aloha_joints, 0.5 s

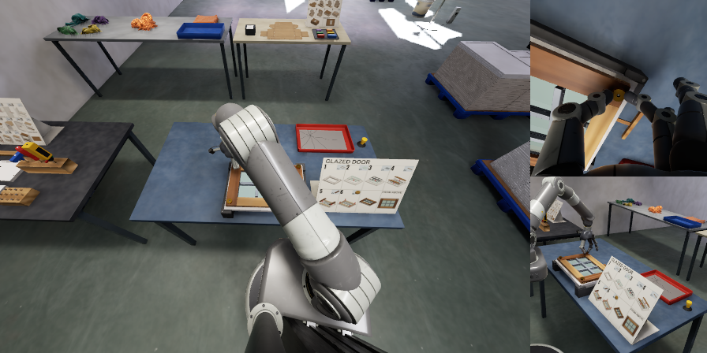R joints -53 53 -16 78 0 60 -15, 544 444 921, 0 0 -100, 86 51 0, 18, tips 0 -21 175, 30 99 175, 0 20 178, -30 97 175. Torso joints 825. Base. Head 11 57. Camera 9 171 1681, 53 10 -84, 19 -98 0
[-0.918, 0.924, -0.281, 1.358, 0.006, 1.055, -0.257, 0.12, 0.000, -0.021, 0.175, 0.030, 0.099, 0.175, 0.000, 0.020, 0.178, -0.030, 0.097, 0.175, 0.825, 0.000, 0.000, 0.000, 0.194, 0.996]

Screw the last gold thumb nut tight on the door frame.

[-1.078, 0.979, -0.549, 1.366, 0.264, 1.116, 0.641, 0.00, 0.000, -0.007, 0.169, 0.030, 0.094, 0.176, 0.000, -0.005, 0.168, -0.030, 0.094, 0.176, 0.824, 0.000, 0.000, 0.000, 0.193, 0.996]
